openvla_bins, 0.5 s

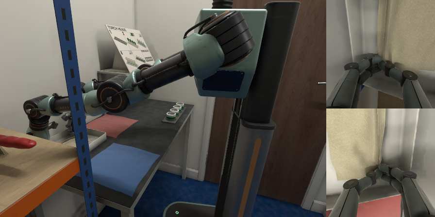R -443 129 893, -24 90 36, -92 -33 22, 0, tips 0 -5 142, 12 5 144, -12 7 145. L -512 191 717, -34 84 42, 88 44 -18, 0, tips 0 4 142, 12 -6 145, -12 -5 144. Base. Camera 1216, 3 -94 -34

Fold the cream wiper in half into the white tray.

127 128 128 128 128 128 55 128 105 135 128 148 133 128 148 134 130 128 127 128 128 128 66 128 154 136 128 107 134 128 107 134 128 128 128
